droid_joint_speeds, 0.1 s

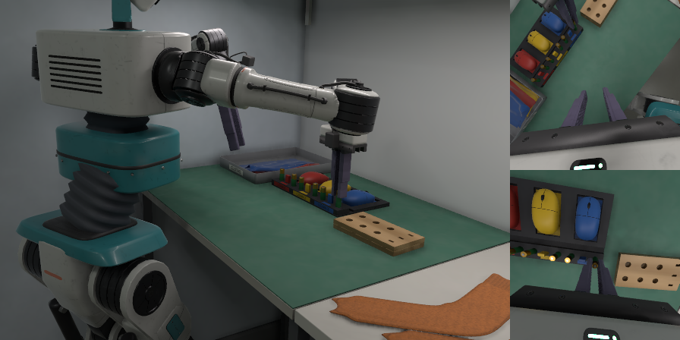R joints 63 72 -66 105 82 -90 56, 420 -394 60, 0 0 -100, -42 -91 0, 13. L joints 83 -9 -74 104 77 -97 39, 286 -164 177, 8 -25 -97, -94 -34 1, 39. Torso joints 340. Base. Camera -759 -920 474, 80 53 -27, 56 -83 2

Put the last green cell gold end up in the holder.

[-0.03, 0.00, -0.01, -0.01, -0.02, 0.04, 0.00, 0.92, 0.00, 0.00, 0.00, 0.00, 0.00, 0.00, 0.00, 0.69, 0.000, 0.000, 0.000, 0.00]
